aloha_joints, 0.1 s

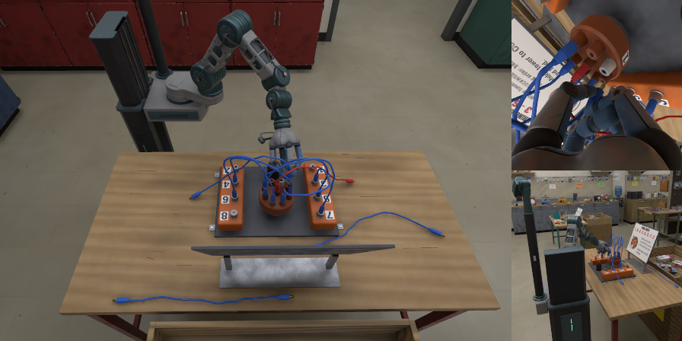R joints 26 7 27 111 34 2 -61, 520 -507 176, 13 -76 -63, 98 21 -4, 10, tips 0 -14 159, -15 0 130, 0 15 157, 23 0 97. Torso joints 571. Base. Camera 399 -1142 990, 0 62 -78, 100 0 0
[0.462, 0.125, 0.466, 1.938, 0.596, 0.033, -1.060, 0.06, 0.000, -0.014, 0.159, -0.015, 0.000, 0.130, 0.000, 0.015, 0.157, 0.023, 0.000, 0.097, 0.571, 0.000, 0.000, 0.000]

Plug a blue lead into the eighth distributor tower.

[0.481, 0.125, 0.489, 1.903, 0.584, 0.036, -1.079, 0.00, 0.000, 0.000, 0.152, -0.017, 0.000, 0.127, 0.000, -0.002, 0.148, 0.023, 0.000, 0.099, 0.571, 0.000, 0.000, 0.000]
